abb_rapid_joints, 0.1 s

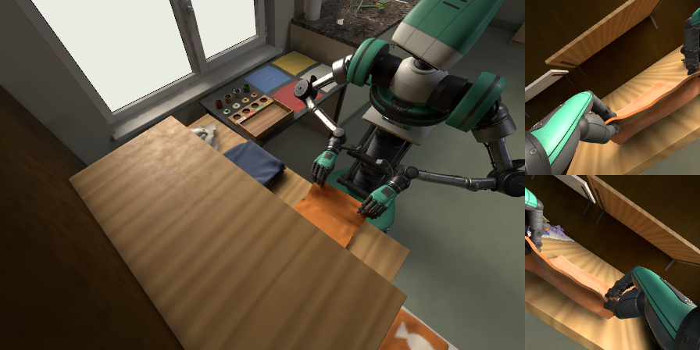R joints 33 51 -64 129 -24 -60 83, 481 -81 85, 54 16 -82, 82 8 56, 0, tips 16 38 125, 22 51 126, 6 51 125, -13 46 121, -27 49 109. L joints 22 54 -51 130 -24 -53 80, 486 114 82, 55 -16 -82, -82 8 -57, 0, tips 15 -39 125, 22 -54 127, 6 -51 126, -12 -42 119, -28 -49 109. Torso joints 225. Base. Camera 1033 156 949, -39 -43 -81, -68 73 -6
T_ROB_R: MoveAbsJ [33.4,51.3,-63.6,129.3,-23.9,-59.6,83.1], vmax, fine, tool0;
T_ROB_R: g_MoveTo 0.0;
T_ROB_R: Set_thumb [16.1,37.8,125.3];
T_ROB_R: Set_index [21.9,51.2,126.0];
T_ROB_R: Set_middle [6.2,50.7,124.5];
T_ROB_R: Set_ring [-12.6,46.4,121.0];
T_ROB_R: Set_little [-27.2,48.8,109.2];
T_ROB_L: MoveAbsJ [22.3,53.8,-51.3,129.7,-23.7,-52.6,79.6], vmax, fine, tool0;
T_ROB_L: g_MoveTo 0.0;
T_ROB_L: Set_thumb [15.3,-39.2,124.8];
T_ROB_L: Set_index [21.6,-53.6,126.6];
T_ROB_L: Set_middle [5.5,-51.3,126.1];
T_ROB_L: Set_ring [-11.6,-41.8,119.0];
T_ROB_L: Set_little [-27.6,-49.1,109.4];
Set_torso [224.5];
Set_base [0.0,0.0,0.0];

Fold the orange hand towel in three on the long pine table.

T_ROB_R: MoveAbsJ [39.6,50.2,-61.3,129.0,-5.6,-63.1,75.1], vmax, fine, tool0;
T_ROB_R: Set_thumb [22.2,85.0,96.2];
T_ROB_R: Set_index [17.7,24.0,111.6];
T_ROB_R: Set_middle [5.2,39.7,118.7];
T_ROB_R: Set_ring [-12.7,46.5,121.1];
T_ROB_R: Set_little [-27.5,49.6,109.2];
T_ROB_L: MoveAbsJ [29.9,53.6,-50.7,129.7,-4.3,-57.0,71.1], vmax, fine, tool0;
T_ROB_L: Set_thumb [22.0,-84.5,96.7];
T_ROB_L: Set_index [18.0,-22.7,110.6];
T_ROB_L: Set_middle [4.9,-38.0,118.2];
T_ROB_L: Set_ring [-11.8,-42.5,118.7];
T_ROB_L: Set_little [-27.7,-49.4,109.4];
